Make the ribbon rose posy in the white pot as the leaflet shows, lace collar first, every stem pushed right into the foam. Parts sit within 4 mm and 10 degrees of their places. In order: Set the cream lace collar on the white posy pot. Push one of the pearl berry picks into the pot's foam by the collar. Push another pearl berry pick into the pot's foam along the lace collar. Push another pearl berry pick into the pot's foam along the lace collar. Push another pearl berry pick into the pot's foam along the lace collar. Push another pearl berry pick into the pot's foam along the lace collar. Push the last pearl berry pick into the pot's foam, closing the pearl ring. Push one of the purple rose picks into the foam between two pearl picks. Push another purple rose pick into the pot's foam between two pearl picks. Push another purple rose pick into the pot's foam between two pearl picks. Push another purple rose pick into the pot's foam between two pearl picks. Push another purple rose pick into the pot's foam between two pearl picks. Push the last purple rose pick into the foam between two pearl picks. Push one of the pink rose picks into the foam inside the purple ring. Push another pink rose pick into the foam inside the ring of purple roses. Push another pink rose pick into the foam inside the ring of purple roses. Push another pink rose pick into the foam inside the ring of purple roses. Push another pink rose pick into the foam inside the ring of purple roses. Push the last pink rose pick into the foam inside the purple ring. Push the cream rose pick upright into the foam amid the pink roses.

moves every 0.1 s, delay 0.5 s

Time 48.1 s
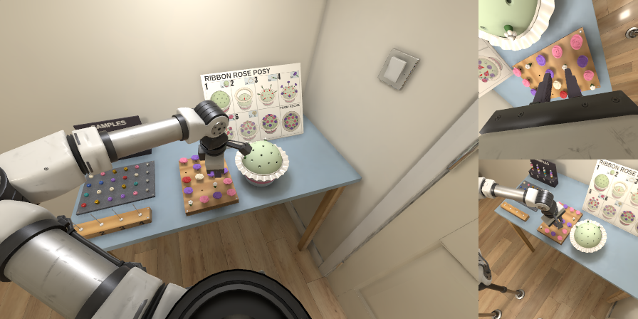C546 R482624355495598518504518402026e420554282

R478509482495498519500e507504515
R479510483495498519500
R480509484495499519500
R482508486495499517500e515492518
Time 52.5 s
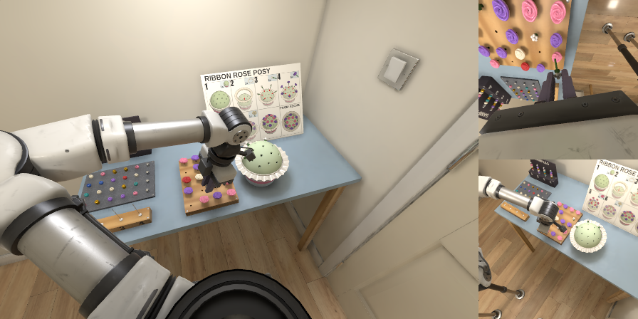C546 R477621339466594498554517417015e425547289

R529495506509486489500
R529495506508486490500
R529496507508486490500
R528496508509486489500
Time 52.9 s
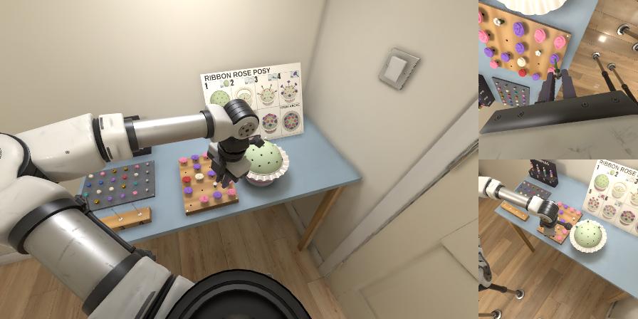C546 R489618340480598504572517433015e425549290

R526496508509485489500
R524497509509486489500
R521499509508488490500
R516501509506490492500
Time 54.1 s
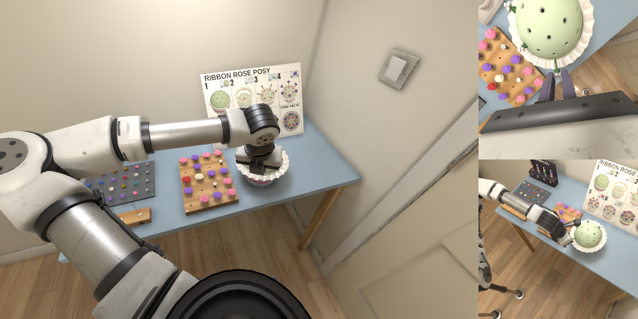C546 R514615349507595530597500478015e427553296

R502506509
R503506509
R502506510
R502506511
R502505509
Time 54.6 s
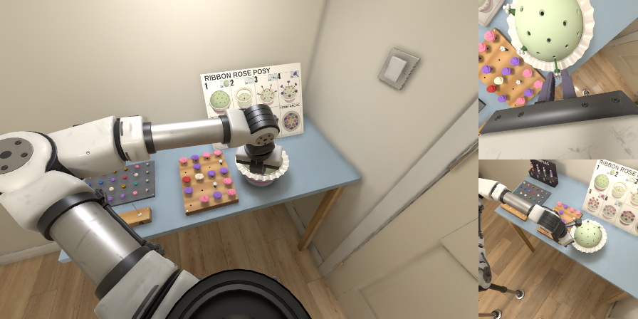C546 R514616350508595530597500477015e427554297

R501503506
hold
hold
R500501501500500500507
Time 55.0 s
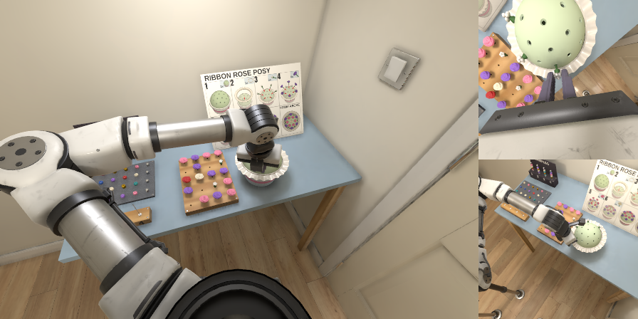C546 R515619354508595530597499477015e428556299

hold
hold
hold
R499497495500499500500
R497492487499499500500
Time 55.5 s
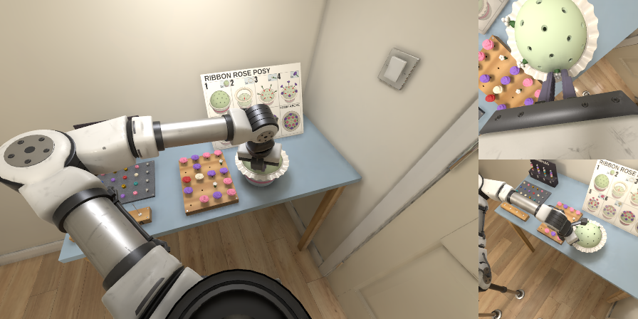C546 R516620356508595530597499477015e429557301

R490490485495497500504
R481492489489493500500
R474495495484491500500
R470497500482490500500
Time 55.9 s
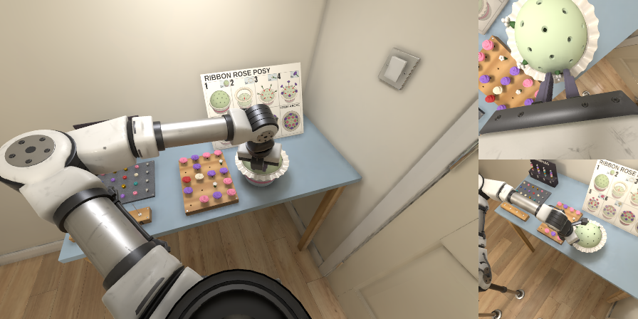C546 R516620356508595530597499477022e429557301

R469499503482490500500
R468501505483490500500
R469505505483490500500
R471510504483489500500
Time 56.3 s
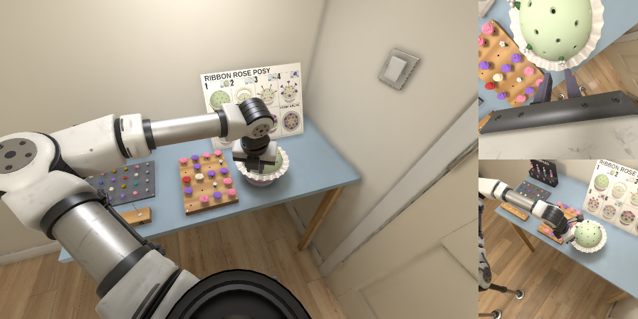C546 R512617352507597524598497482026e427555298

R473515503482489500500
R475518503482490500500
R477521502483490500500
R479523501483490500500
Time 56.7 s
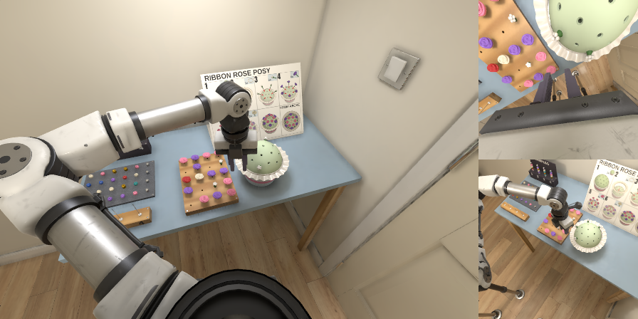C546 R498617353506600497600494499026e426556296

R481523500484491500500
R484523500485492500500
R489518500489494500500
R494510501495496500500
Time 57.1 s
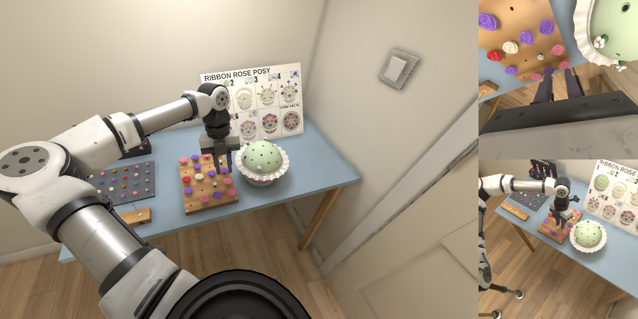C546 R487623354509596473599495515026e426560298

hold
R499500500500500500500
hold
hold
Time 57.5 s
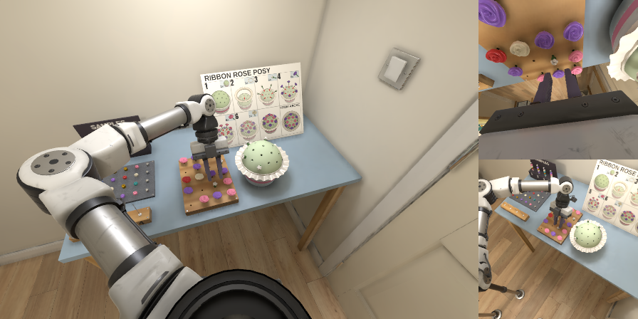C546 R480631354513589456596499527026e428567302

R501507499
R500513499
R500516499500501500500
R500513500
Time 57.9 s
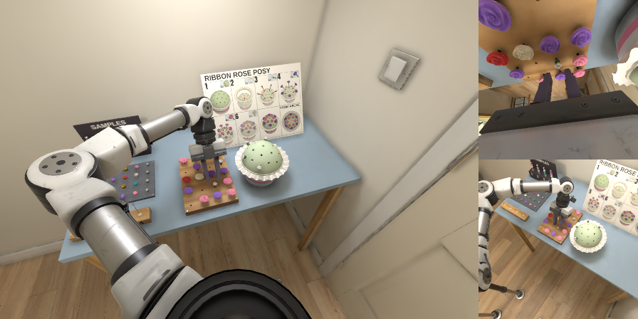C546 R479634354515587452595500530026e429569303

hold
R500503500
hold
R500500500500500500486
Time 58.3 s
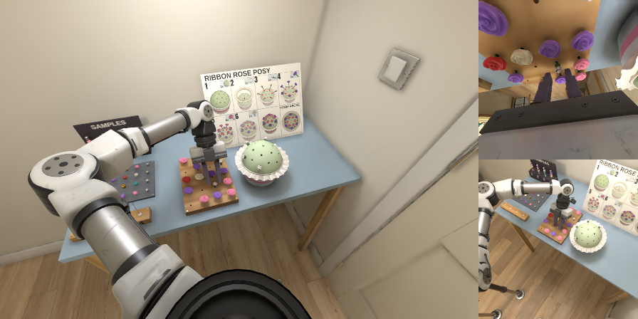C546 R479637354515587452596500530026e429570304

R500500500
hold
hold
hold
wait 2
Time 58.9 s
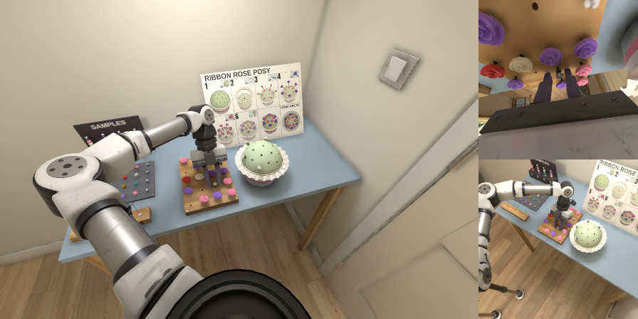C546 R479640354515587452596500529026e429572304

hold
R500491500
R501482500501499500500
R508472501505497502500
R516466501509495505500e499479495
R525462502512494508500e501471494
R529461502514493509500
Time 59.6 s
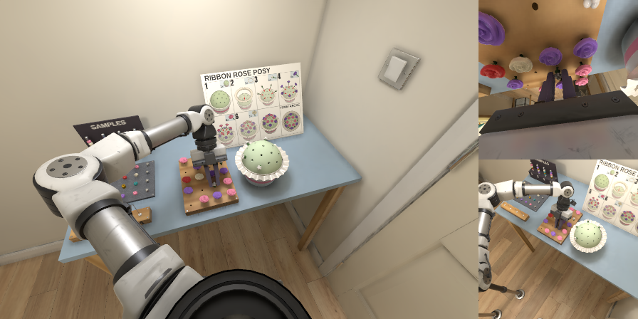C546 R479640354515587452596500529015e429572304

R532462501514492509500
R533465501515492509500
R535469501515492509500e513474504
R537473501515492509500e515482509
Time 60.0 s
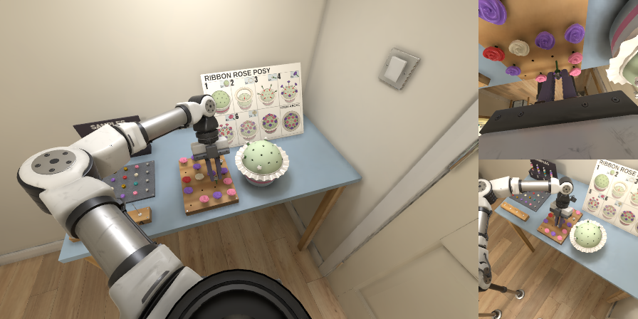C546 R482630354513590458595501532015e428566302

R540478500514492509500e518492517
R543483499514492509500e522495522
R547490499515492509500e528501529
R549496499515492509500e537495531
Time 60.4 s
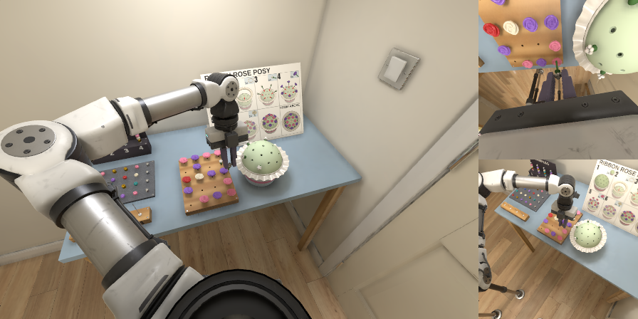C546 R493616355506597475591505541015e431551301

R548502499515492509500e543490530
R544506499515492509500e546497530
R537512501515492509500e545502528
R529518503515492509500e544500523
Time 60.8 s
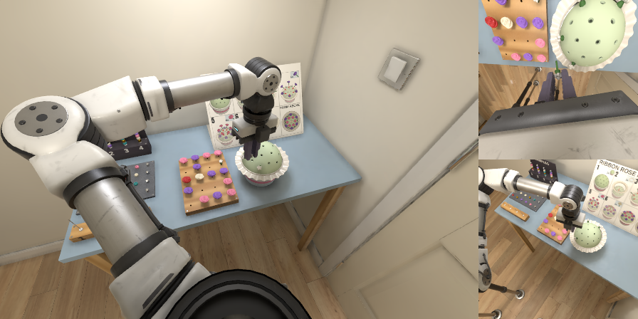C546 R508606355494600496585507553015e439546307

R517522504514493508500
R508523504511495507500
R502516504507497504500
R500508502
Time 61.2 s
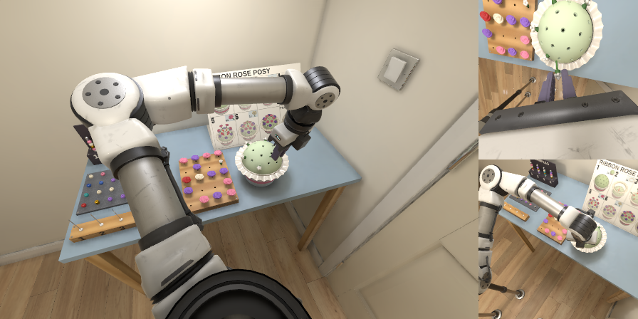C546 R529605355478596518576505565015e455544320

hold
hold
hold
R498502502499499499500
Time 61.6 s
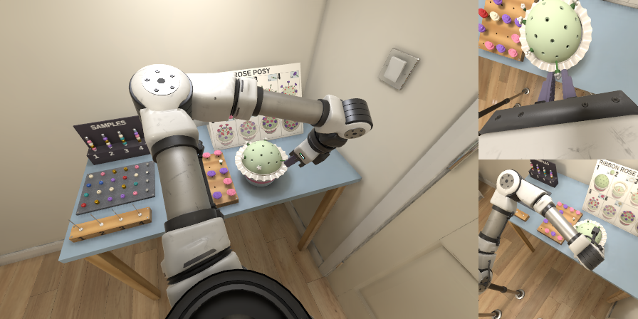C546 R537614356465588532569501572015e470544327

R495504503498499499500
R493505505498499499500
R493506506
R493506507
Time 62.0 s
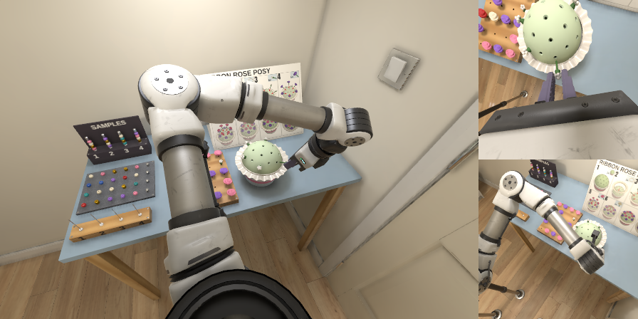C546 R538616356464587534568500573015e471545328

R492507508
R491507508
R492506507
R495503504
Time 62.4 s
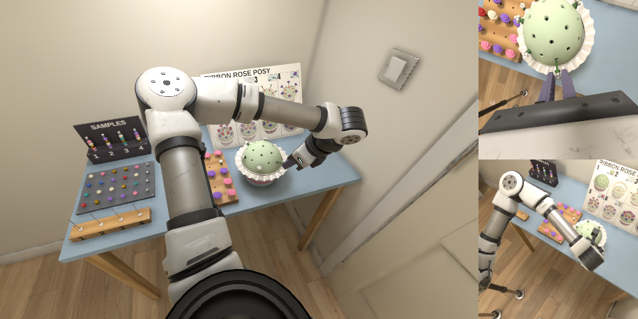C546 R536617357464588532568500574015e470546327

R498501502
hold
hold
R499500501500500500510
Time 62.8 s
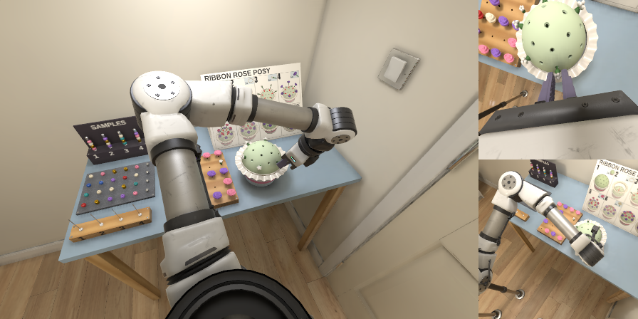C546 R533620361464588532567500574015e467547327

R499500501500500500507
hold
hold
R503496497
R509489491499499498500
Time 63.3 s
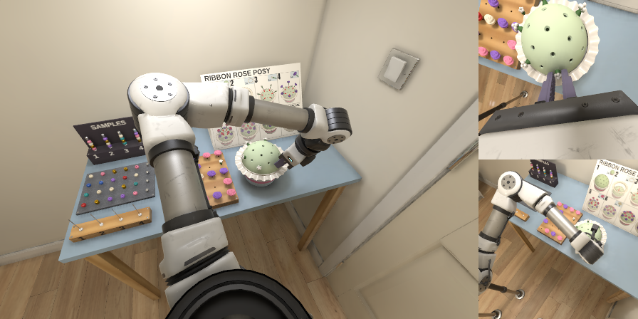C546 R532620362465588532567500574015e466548327

R507480491497497494504
R498472495495494489500
R484471503493492486500
R473476510491491484500
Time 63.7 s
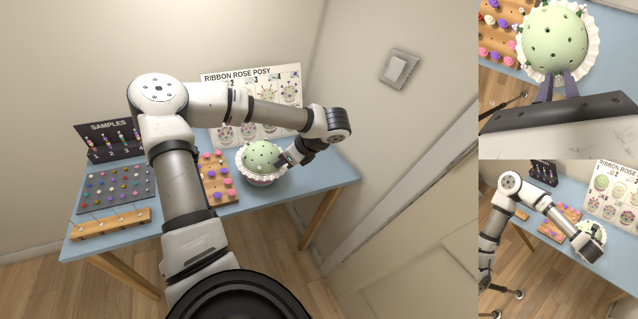C546 R531620362465588532567500574022e466548327

R464484515491491483500
R457489519491492483500
R454495520491492484500e458527476
R455503521491492484500
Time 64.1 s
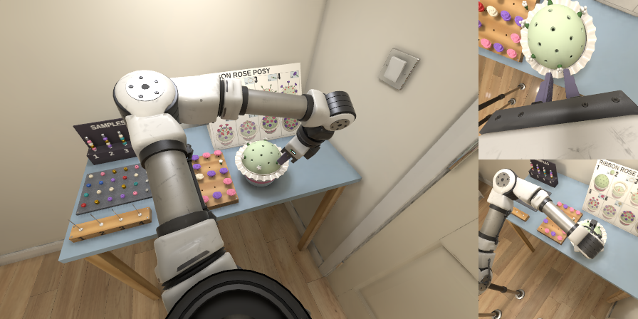C546 R533613359470592527564498576022e463546325

R457512519491491484500
R460519518492491483500
R464525516492491483500
R467530515492492484500
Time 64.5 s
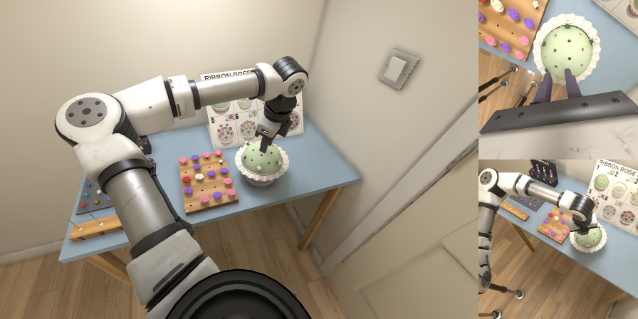C546 R517605365493599512552494585026e445550315

R470535514491492485500
R473538512492492485500
R476538511493492486500
R479536509493493487500
